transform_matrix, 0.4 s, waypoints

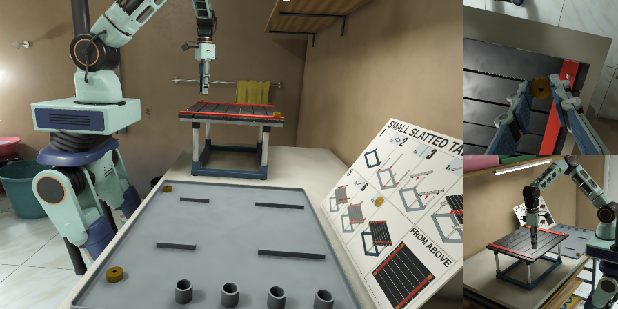R 308 359 281, -1 0 -100, -44 90 0, 26. Base. Camera 474 -890 362, -2 96 -28, 100 4 5
matrix: -0.896 -0.444 -0.007 0.308 -0.444 0.896 -0.003 0.359 0.007 0.001 -1.000 0.281; gripper: 0.026
base: 0.000 0.000 0.000

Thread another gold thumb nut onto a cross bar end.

matrix: -0.894 -0.448 -0.003 0.289 -0.448 0.894 0.006 0.400 0.000 0.007 -1.000 0.280; gripper: 0.016
